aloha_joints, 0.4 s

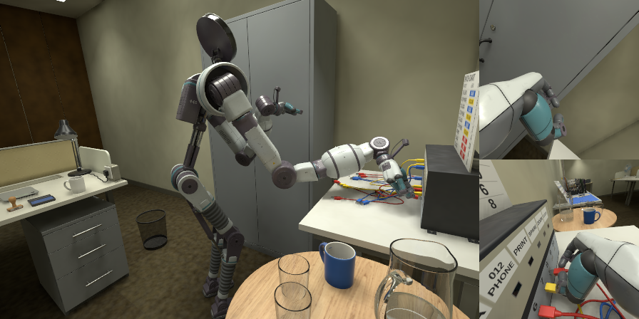R joints 46 12 26 82 -54 -100 130, 603 -723 842, 25 -60 -76, -93 -37 -1, 0, tips 19 45 131, 27 74 136, 9 54 80. L joints 51 -3 -65 132 -54 -115 120, 532 -138 1160, 85 -40 -33, -42 -91 0, 7, tips 24 -39 133, 27 -78 135, 9 -54 93. Torso joints 493. Base. Camera -336 -1244 1251, 38 89 -24, 91 -40 -7
[0.886, -0.058, -1.142, 2.300, -0.940, -2.009, 2.089, 0.06, 0.024, -0.039, 0.133, 0.027, -0.078, 0.135, 0.009, -0.054, 0.093, 0.797, 0.207, 0.459, 1.425, -0.947, -1.747, 2.264, 0.00, 0.019, 0.045, 0.131, 0.027, 0.074, 0.136, 0.009, 0.054, 0.080, 0.493, 0.000, 0.000, 0.000]

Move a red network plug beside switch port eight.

[0.887, -0.060, -1.142, 2.298, -0.940, -2.008, 2.089, 0.06, 0.024, -0.039, 0.133, 0.027, -0.078, 0.135, 0.009, -0.054, 0.093, 0.790, 0.205, 0.461, 1.428, -0.949, -1.747, 2.264, 0.00, 0.027, 0.063, 0.122, 0.031, 0.055, 0.125, 0.009, 0.056, 0.079, 0.493, 0.000, 0.000, 0.000]
